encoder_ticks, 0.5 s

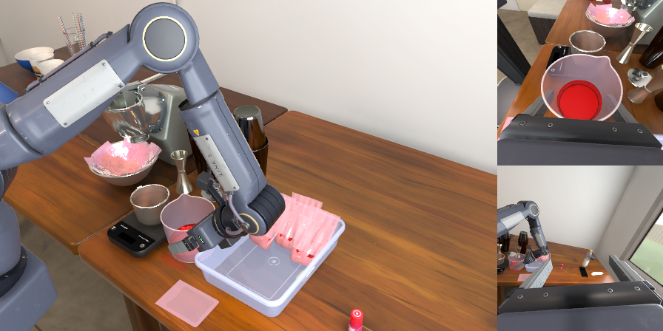R joints -17 1 -13 122 82 58 34, 400 -26 477, 31 95 -7, 87 -26 41, 110. L joints 53 47 4 96 130 -76 172, 171 504 50, -77 -3 -64, -3 100 -1, 100. Torso joints 524. Camera 732 49 683, -55 62 -56, 77 64 -4
1852,2060,1905,3431,2980,2706,2432,110,2648,2586,2093,3135,3527,1186,4009,100,524

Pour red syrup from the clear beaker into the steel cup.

1852,2060,1905,3431,2980,2706,2431,110,2699,2400,2141,3305,3569,1260,3891,80,524
